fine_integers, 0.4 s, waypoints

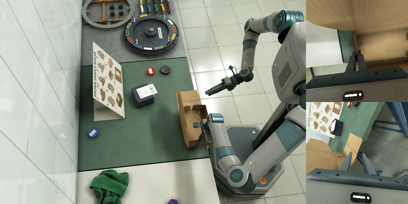R 388 -172 867, 81 15 -57, -50 -33 -80, 40. L 467 175 870, 17 3 -98, 15 -99 0, 8. Base. Camera 716 864 2399, 1 -53 -85, -100 -2 0
38811,-17248,86708,-19527,12671,-8801,3951,46664,17450,86953,-31058,-2314,-2699,828,0,0,0

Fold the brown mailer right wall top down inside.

37346,-18347,84716,-17720,14444,-7560,3951,46588,17450,86384,-31043,-2356,-2769,47,1,6,-3
